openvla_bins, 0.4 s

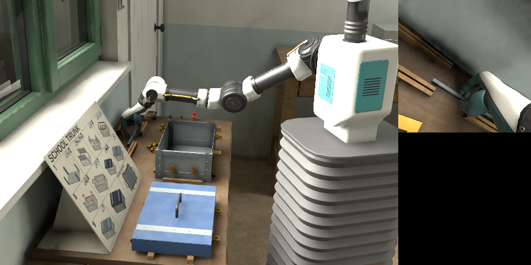R -269 8 1849, 3 92 38, -100 -1 9, 10, tips 15 33 124, 24 57 126, 7 58 126, -10 40 66, -21 39 59. Base. Camera 765, 4 -92 -38

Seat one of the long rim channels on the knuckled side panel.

128 129 129 128 128 128 0 128 131 128 128 127 127 128 127 128 128 128 128 128 128 128 128 128 128
